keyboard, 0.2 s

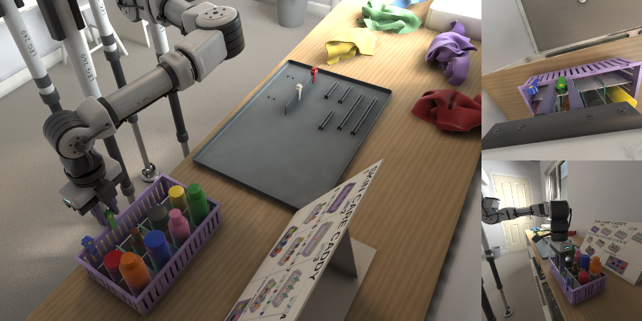R -306 665 488, 0 100 0, 55 0 83, 22. Base. Camera 1554, -3 73 69, 100 5 0

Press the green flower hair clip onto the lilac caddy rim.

> f11 x21
